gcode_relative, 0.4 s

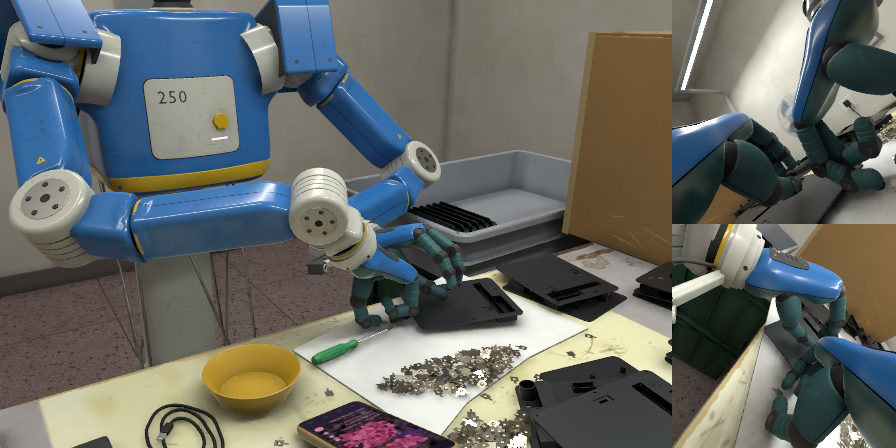R 545 118 749, 0 0 -100, 11 99 0, 4, tips 18 33 106, 18 61 107, 7 43 75. L 555 213 794, 77 27 -58, -50 -31 -81, 10, tips 15 -34 124, 21 -60 125, 4 -59 125. Base. Camera 1134 -313 1155, -81 48 -33, 51 86 0

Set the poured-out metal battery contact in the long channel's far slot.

T1 G91 G1 X0.0 Y0.0 Z0.0 A0.0 B0.0 C0.0 S0.0
T1 M100 (thumb) -0.1 5.8 -0.1
T1 M100 (index) 1.2 -6.8 0.2
T2 G91 G1 X0.0 Y0.0 Z0.0 A0.0 B0.0 C0.0 S10.0
